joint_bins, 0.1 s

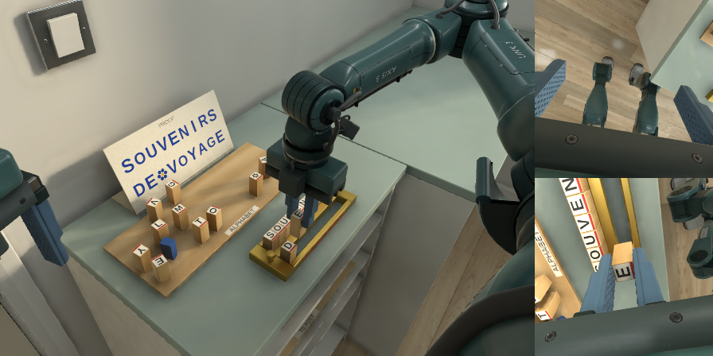R joints 110 69 -114 131 -88 82 -15, 334 -266 99, -1 0 -100, -97 25 1, 19. L joints 118 25 -97 85 115 -97 60, 471 94 283, 0 0 -100, 0 -100 0, 110. Torso joints 359. Base. Camera 226 162 558, 27 -70 -66, -92 -39 3

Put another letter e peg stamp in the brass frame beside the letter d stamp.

124 128 126 128 124 125 129 35 128 128 128 128 128 128 128 255 128 128 128 128
